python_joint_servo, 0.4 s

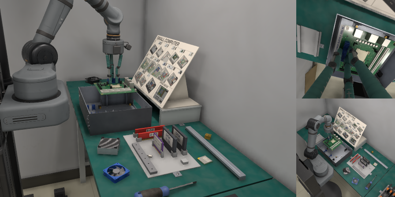R joints -83 63 21 107 -15 61 123, 398 280 140, 0 1 -100, 87 -50 -1, 21. Torso joints 718. Base. Camera 102 -867 491, 37 86 -35, 93 -37 5
arm.servo_j([-1.457, 1.096, 0.369, 1.863, -0.270, 1.061, 2.155])
arm.gripper.move(0.021)
torso.move(0.718)
base.move(0.000, 0.000, 0.000)

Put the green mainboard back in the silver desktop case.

arm.servo_j([-1.405, 1.150, 0.348, 1.918, -0.272, 1.024, 2.068])
arm.gripper.move(0.000)
